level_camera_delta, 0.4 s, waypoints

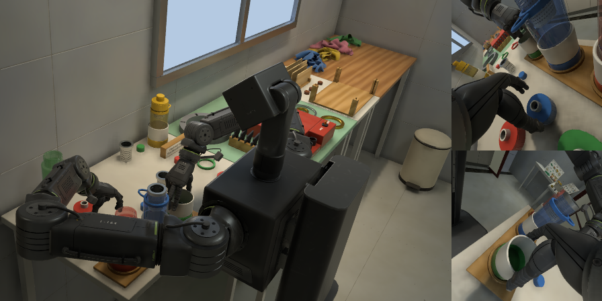R -24 851 1113, 0 100 0, -45 0 -90, 81, tips 13 -11 103, 20 86 105, 5 89 105, -9 34 53, -19 33 47. L -224 874 1040, 0 100 0, -67 0 -75, 69, tips 13 1 105, 20 -80 105, 5 -80 106, -8 -34 55, -18 -33 50. Base. Camera 1736, 7 51 86, 99 -13 0

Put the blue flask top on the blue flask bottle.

R491417496492513486500t500502501i500503499m500499500r500500502l501500502 L500500500500500500501t500500500i500500500m500500500r500500500l500500500 B500500500
